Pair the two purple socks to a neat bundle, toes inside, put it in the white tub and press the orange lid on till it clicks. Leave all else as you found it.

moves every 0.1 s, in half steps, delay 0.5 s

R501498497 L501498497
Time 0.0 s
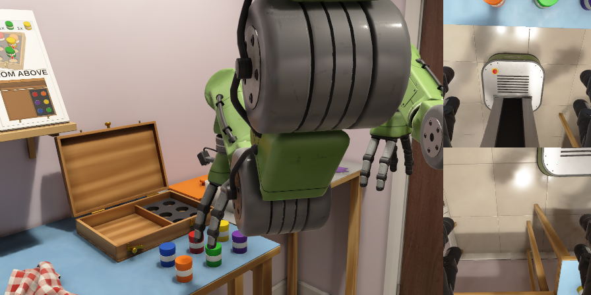C514 R588574462500600500427500431126t518426647i518574647m482574647r482426647e585536389 L500585424500600500572500569126t518574647i518426647m482426647r482574647e511541350

hold
Re499508503
Rt500502500i500499500m500499500r500501500 L499500498t500498500i500502500m500502500r500498500
R488498495500502500500t500507500i500493500m500493500r500507500 L493498497500490500500t500493500i500507500m500507500r500493500
R472498491500506500500t500512500i500488500m500488500r500512500 L484494496500474500500t500488500i500512500m500512500r500488500
R448496487500510500500t500511500i500489500m500489500r500511500 L467488492500450500500t500489500i500511500m500511500r500489500
R422492481500514500500t500508499i500490499m500490499r500510499e514492489 L452484489500428500500t500492500i500511500m500511500r500489500
R403490478500518500500t500506500i500489500m500489500r500511500e518488494 L442482488500414500500t500494500i500511500m500511500r500489500
R397490475501520502500t500505500i500489500m500489500r500511500e516490504 L437482488500406500500t500495500i500511500m500511500r500489500
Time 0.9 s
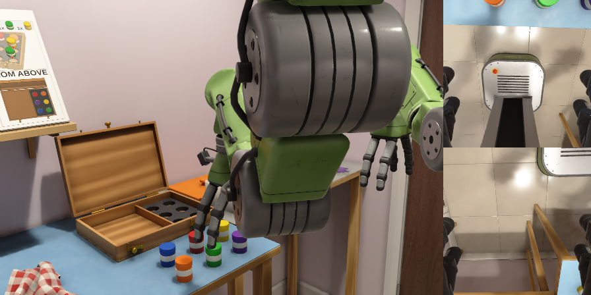C514 R588574462500600500428500431126t518427647i518573647m482573647r482427647e585537389 L500585424499600500572500569126t518573647i518427647m482427647r482573647e511541350

R392492475501520502500t500506500i500488500m500488500r500512500e512494516 L435480488500402500500t500495500i500511500m500511500r500489500
R392492475499520503500t500507500i500489500m500489500r500511500 L436478487500402500500t500493500i500511500m500511500r500489500
R393490477499520503500t500508500i500489500m500489500r500511500 L436480487498402501500t500492500i500511500m500511500r500489500e480488510
R393490477499522503500t500508500i500488500m500488500r500512500e486494539 L436480489498402501500t500491500i500511500m500511500r500488500
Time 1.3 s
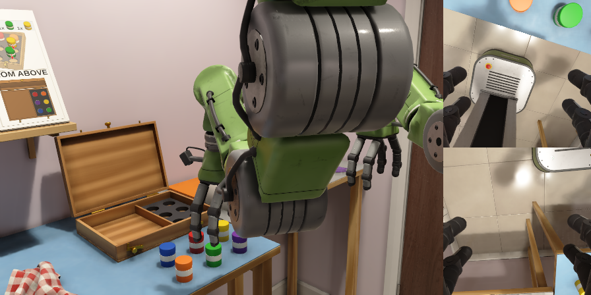C514 R578573460500600500423500436103t518440647i518559647m482559647r482440647e586537388 L494583423500600500545500589104t518560647i518440647m482440647r482560647e509541350

R391490476499522503500t500509500i500488500m500488500r500512500 L435480488498402501500t500491500i500512500m500512500r500488500
R391490476499520503500t500509500i500488500m500488500r500512500 L436480487500402500500t500491500i500512500m500512500r500488500
R392488475501520502500t500509500i500488500m500488500r500512500 L436480487500402500500t500492500i500512500m500512500r500488500
R392488475501520502500t500512500i500488500m500488500r500512500 L435480488498402501500t500489500i500506500m500506500r500494500
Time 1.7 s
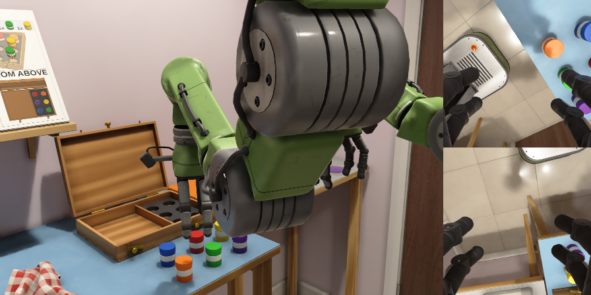C514 R556572455501600500414501448082t518448647i518546647m482546647r482454647e589536391 L480579420500600500476500597083t518553647i518454647m482454647r482546647e505541352

R393488477499522503500t500512500i500494500m500494500r500506500 L436480487498402501500t500488500i500506500m500506500r500494500
R392490478499522503500t500512500i500496500m500496500r500505500 L436478487498402501500t500487500
R392488478499520503500t500502499i500496499m500496499r500504499 L436478487498402501500t500495499i500510498m500510498r500490498
R392488475499520503500t500508497i500484495m500484495r500516495 L436478487500402500500t500498500i500501500m500501500r500499500
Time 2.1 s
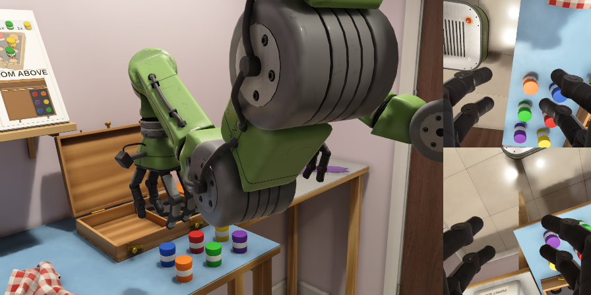C514 R533570450501600500408501462057t518459647i518532647m482532647r482468647e584535400 L466575418501600500418500557057t518541647i518468647m482468647r482532647e500539354

R398488477499520503500t500504500i500499500m500499500r500501500 L439480487500406500500t500498500i500499500m500499500r500501500
R404490480499518503500t500503501r500496501 L444480489499412503500
R426490486499514503500t500501501 L457484491499432503500
R450492490499510503500 L473490493500454500500
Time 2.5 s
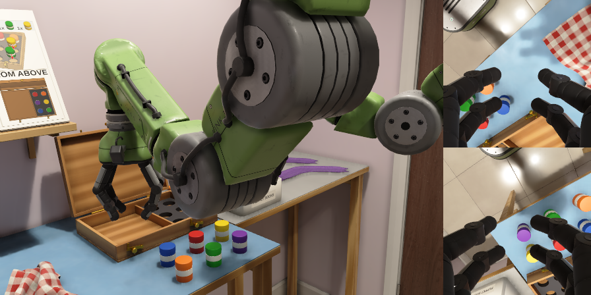C514 R510568445501600500403501477032t518473647i518522647m482522647r482478647e571533407 L452571415501600500401501489035t518527647i518476647m482476647r482524647e494536357

R476494495 L489494497500474500500
R495496499501502502500i500501500m500501500 L499496498
hold
R504498500501500502500
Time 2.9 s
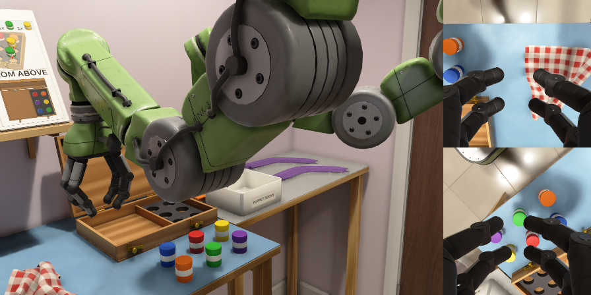C514 R488567440501600500400501490022t518479646i518517646m482517646r482484646e554531412 L439567413500600500430500428029t518523647i518478647m482478647r482522647e487532360

R503498501
hold
hold
hold
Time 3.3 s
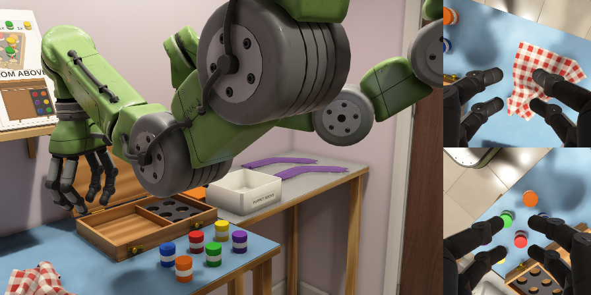C514 R481566439501600500400501495024t518479646i518519647m482519647r482480646e548530413 L435566412500600500449500414029t518523647i518477647m482477647r482522647e485531360

R504498500 L504496500
hold
hold
R503498498 L503498498
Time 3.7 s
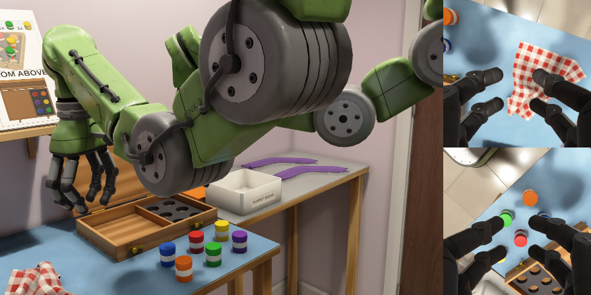C514 R481566439500600500400500495025t518479646i518520647m482520647r482480646e548531413 L435566412500600500448500414029t518523647i518477647m482477647r482522647e485531360

hold
B500499500
B502496499
B506491497
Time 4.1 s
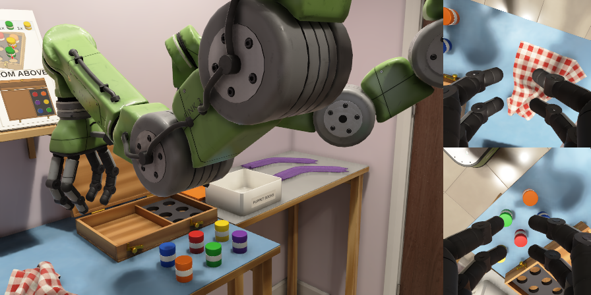C514 R481566439500600500400500495025t518479646i518520647m482520647r482480646e549531413 L435566412500600500448500414029t518523647i518477647m482477647r482522647e485531360

B509485495
B512480494
B515475492
B519470491
B522464489
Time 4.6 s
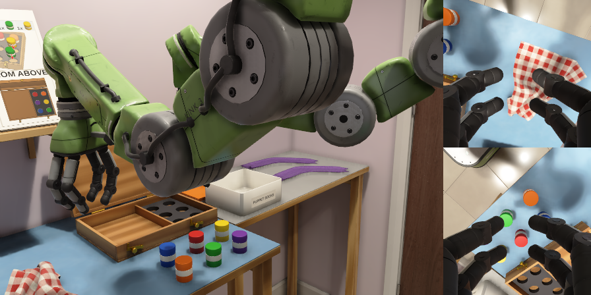C514 R482566439500600500400500495025t518479646i518520647m482520647r482480646e549531413 L435566413500600500448500414029t518523647i518477647m482477647r482522647e485531361

B524460488
B526456487
B528452485
B530448484
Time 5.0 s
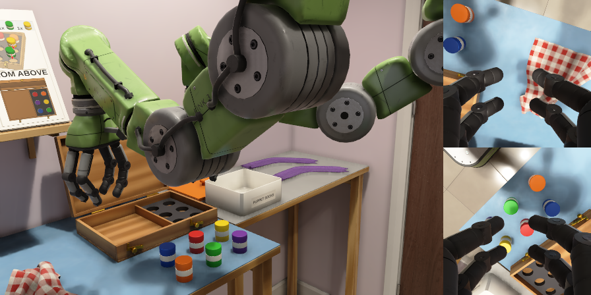C514 R486566450500600500400500497025t518479646i518520647m482520647r482480646e552531422 L439566424500600500447500415029t518523647i518477647m482477647r482522647e488531371

B532445483
B534442483
B536440482
B537438481
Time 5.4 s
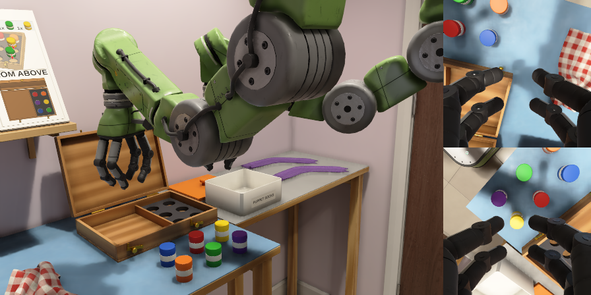C514 R494566471500600500400500500025t518479646i518520647m482520647r482480646e560531441 L447566447500600500444500417029t518523647i518477647m482477647r482522647e494531392

B537437480
B538435480
B538435480
B539435480
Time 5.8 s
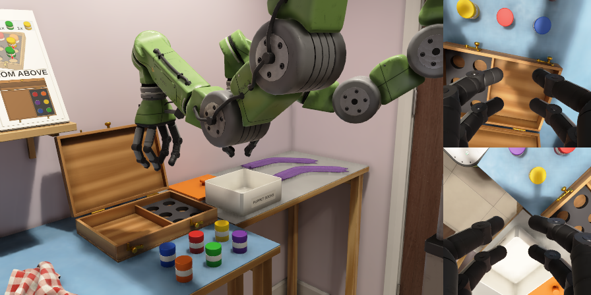C514 R508566500500600500400500505025t518479646i518520647m482520647r482480646e572531467 L459566478500600500440500420029t518523647i518477647m482477647r482522647e504531421

B538436480
B538436481
B536438481
B535440482
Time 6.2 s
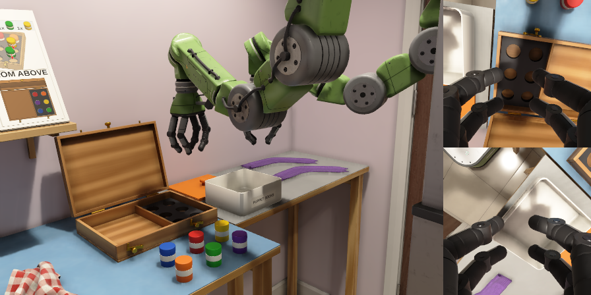C514 R525566533500600500401500511025t518479646i518520647m482520647r482480646e588531496 L475566514500600500435500424029t518523647i518477647m482477647r482522647e517531454

B534442482
B533444483
B531447484
B529452485
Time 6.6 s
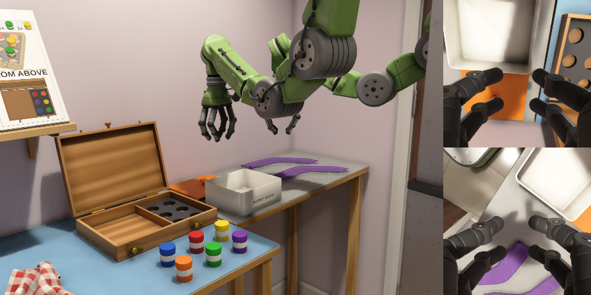C514 R546566565500600500401500517025t518479646i518520647m482520647r482480646e605531525 L494566549500600500431500428029t518523647i518477647m482477647r482522647e532531487

B527455486
B524460488
B521464489
B519469490
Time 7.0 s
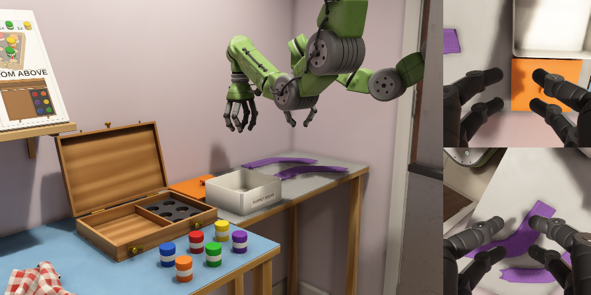C514 R565566593500600500402500522025t518479646i518520647m482520647r482480646e623531550 L513566580500600500427500431029t518523647i518477647m482477647r482522647e547531516

B516474492
B513479494
B509484495
B506490497
